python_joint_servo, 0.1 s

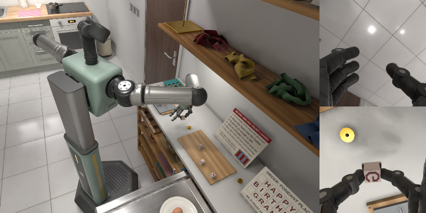R joints 102 60 -116 104 -74 5 -11, 481 -357 107, -5 3 -100, -81 59 5, 17, tips 0 -19 143, 23 85 143, 0 16 145, -23 85 142. L joints 46 98 -88 84 -49 10 0, 250 699 -5, -1 0 -100, -19 98 0, 40, tips 0 29 145, 23 -28 147, 0 -28 147, -23 -28 147. Torso joints 803. Base. Camera -474 -856 1104, 60 45 -66, 64 -76 6
right.servo_j([1.785, 1.040, -2.028, 1.817, -1.294, 0.091, -0.187])
right.gripper.move(0.017)
right.move_thumb(0.000, -0.019, 0.143)
right.move_index(0.023, 0.085, 0.143)
right.move_middle(0.000, 0.016, 0.145)
right.move_ring(-0.023, 0.085, 0.142)
left.servo_j([0.800, 1.716, -1.533, 1.463, -0.861, 0.168, 0.004])
left.gripper.move(0.040)
left.move_thumb(0.000, 0.029, 0.145)
left.move_index(0.023, -0.028, 0.147)
left.move_middle(0.000, -0.028, 0.147)
left.move_ring(-0.023, -0.028, 0.147)
torso.move(0.803)
base.move(0.000, 0.000, 0.000)

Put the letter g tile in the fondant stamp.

right.servo_j([1.767, 0.931, -2.000, 1.847, -1.282, 0.089, -0.091])
right.gripper.move(0.003)
right.move_thumb(0.000, 0.002, 0.134)
right.move_index(0.023, 0.089, 0.139)
right.move_middle(0.000, -0.015, 0.129)
left.servo_j([0.803, 1.720, -1.531, 1.466, -0.866, 0.168, 0.002])
left.move_index(0.023, -0.027, 0.147)
left.move_middle(0.000, -0.027, 0.147)
left.move_ring(-0.023, -0.027, 0.147)
torso.move(0.801)
